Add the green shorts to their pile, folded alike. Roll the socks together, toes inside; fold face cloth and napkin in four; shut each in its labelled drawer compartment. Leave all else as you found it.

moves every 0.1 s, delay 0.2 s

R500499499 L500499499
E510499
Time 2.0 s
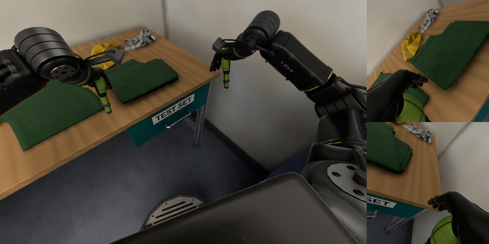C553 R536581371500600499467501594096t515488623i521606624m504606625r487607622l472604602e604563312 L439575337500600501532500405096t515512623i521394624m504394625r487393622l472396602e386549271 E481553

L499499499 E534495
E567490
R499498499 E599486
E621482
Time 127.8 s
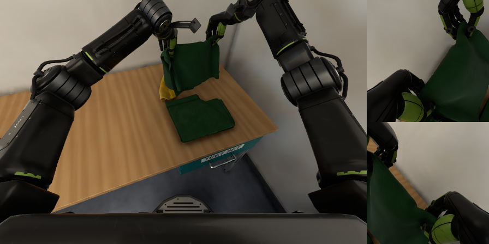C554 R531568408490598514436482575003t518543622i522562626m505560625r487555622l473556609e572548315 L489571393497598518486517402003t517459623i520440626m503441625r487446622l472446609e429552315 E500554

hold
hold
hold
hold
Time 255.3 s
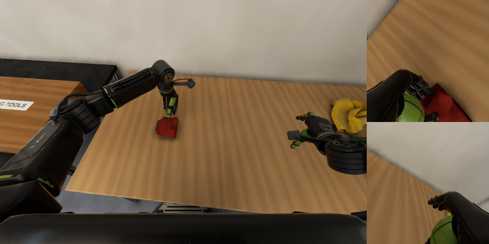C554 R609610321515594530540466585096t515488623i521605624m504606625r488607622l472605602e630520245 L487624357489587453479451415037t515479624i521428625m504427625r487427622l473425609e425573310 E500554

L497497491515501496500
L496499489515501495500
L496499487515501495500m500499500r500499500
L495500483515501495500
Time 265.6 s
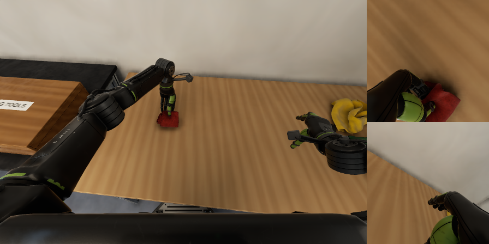C554 R609610321515594530540466585096t515488623i521605624m504606625r488607622l472605602e630520245 L484631362488572432487431429002t517458623i520441625m504443625r488447622l473445609e445571314 E500554

L499499499500500500500
hold
hold
hold
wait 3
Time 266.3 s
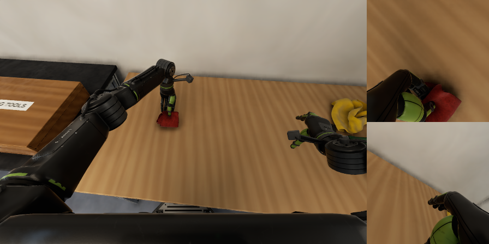C554 R609610321515594530540466585096t515488623i521605624m504606625r488607622l472605602e630520245 L484631363488572432488431429002t517458623i520441625m504443625r488447622l473446609e446571314 E500554

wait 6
L499502502
L500504504
Lm500508496
hold
L498499499
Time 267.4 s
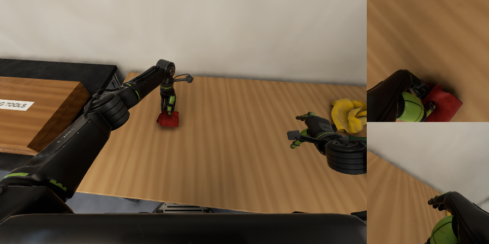C554 R609610321515594530540466585096t515488623i521605624m504606625r488607622l472605602e630520245 L484633364488572432488431429002t517458623i520441625m504443625r488447622l473446609e449571314 E500554

hold
hold
hold
hold
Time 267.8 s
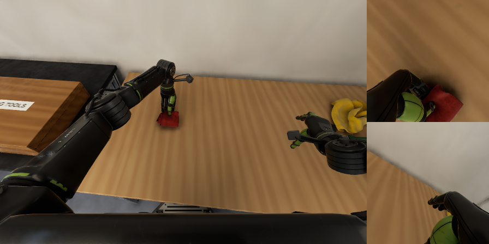C554 R609610321515594530540466585096t515488623i521605624m504606625r488607622l472605602e630520245 L484633364488572432488431429002t517458623i520441625m504443625r488447622l473446609e449570314 E500554

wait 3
L499499499t501478490i500515495m501507497
Lt501481492i500514495m501506497
Lt501484493i500513496m500505498r500499500l500499500
L500499500t499492497i500508498m500502499r500497500l499496500
Lt498503500i500502499m500499500r500494500l500494500
Lt498506501i500500499m500498500r500494500l500494500
Lt498506501l500496500
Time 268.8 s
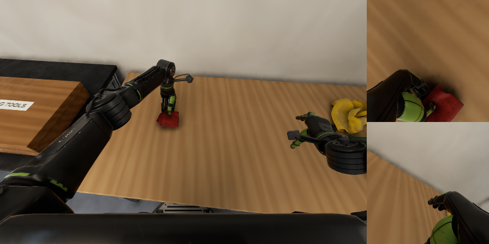C554 R609610321515594530540466585096t515488623i521605624m504606625r488607622l472605602e630520245 L484633364488572432488431429003t517459623i521441626m504442625r488446622l473445609e450570314 E500554

Lt499504501i500499500
Lt499507501i500496501m500497500r500496500l500496500
L499499500t499506500
Lt499509500i500494500m500494500r500494500l500494500
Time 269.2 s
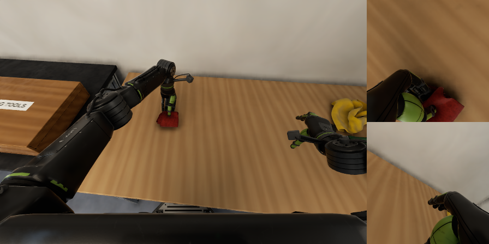C554 R609610321515594530540466585096t515488623i521605624m504606625r488607622l472605602e630520245 L484633364488572432488431429011t515466624i521441625m504440625r488440622l472439609e450570314 E500554

L500498501t500503500
L499497502503500499500t501504500i500494500m500494500r500494500l500494500
L500494504505500499500t501501500
L499492505507500499500t501504500i500494500m500494500r500494500l500493500
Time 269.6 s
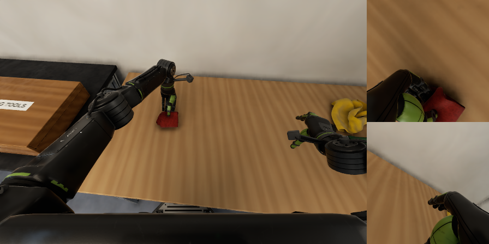C554 R609610321515594530540466585096t515488623i521605624m504606625r488607622l472605602e630520245 L484633365488572432488431429023t514474625i521436625m504436625r488435622l472434609e452569314 E500554

L500489504508500498500l500495500
L499488500509500498500t500506500i500494500m500493500r500494500l500493500
L498486496511500498500l500496500e467502497
L497486493513500498500t500507500i500494500m500494500r500494500l500494500e464502495
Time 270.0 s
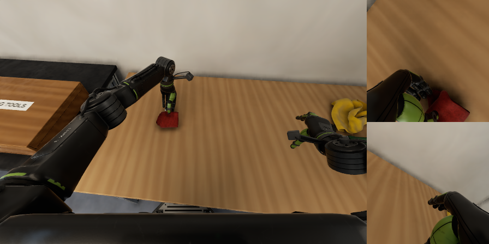C554 R609610321515594530540466585096t515488623i521605624m504606625r488607622l472605602e630520245 L484631367489578438487437423032t515477625i521429625m504430625r488429622l472427609e445570314 E500554

L497484492513500497500m500496500e466502493
L497484491513500497500t500507500i500493500m500494500r500493500l500494500
L496485490513500497500r500495500
L497487490513500497500t500506500i500494500m500494500r500493500l500494500
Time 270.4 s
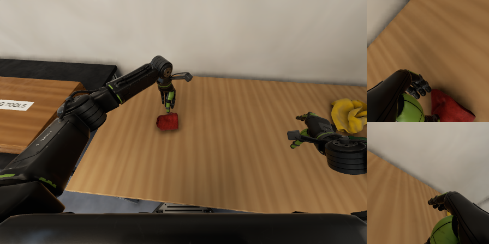C554 R609610321515594531540466585096t515488623i521605624m504606625r488607622l472605602e630520245 L484624367492589456485455412047t515484625i521422625m504422625r487422622l472419610e429571312 E500554

L497490491511500498500r500496500
L497493491509500498500t500506500i500494500m500494500r500494500l501497500
L497495492508500498500l501497499
L497495492508500499500t500507500i500494500m500493500r500494500l500495498
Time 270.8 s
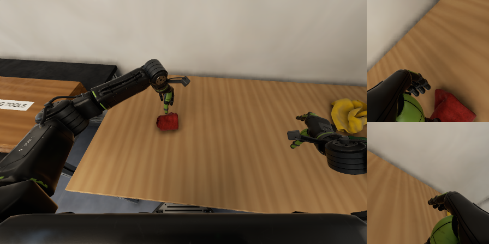C554 R609610321515594531540466585096t515488623i521605624m504606625r488607622l472605602e630520245 L483619364495596472484472405059t515490625i521416625m504416625r487415622l472412610e418573308 E500554

L498496491507500499500
L498497490507500498500t500507500i500494500m500494500r500494500l499494497
L497497490507500498500m500496500
L497497490506500499500t500505500i500494500m500495500r500494500l500493497
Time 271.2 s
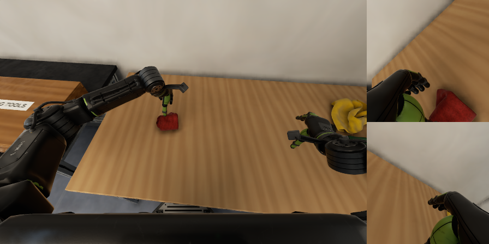C554 R609610321515594530540466585096t515488623i521605624m504606625r488607622l472605602e630520245 L482617361498599486483486402074t515498625i521409626m504408625r487408622l473409609e412574305 E500554

L498498491506500499500
L499498493505500499500t500503500i500497500m500496500r500497500l499494497
L498499494503500499500m500498500l499496498
L498499496502501499500
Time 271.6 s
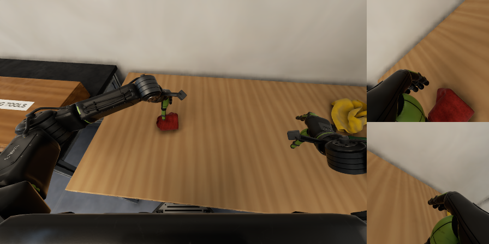C554 R609610321515594530540466585096t515488623i521605624m504606625r488607622l472605602e630520245 L482617357500600497483497401087t515504625i521402626m504403625r487402622l473404607e408576302 E500554

hold
hold
hold
hold
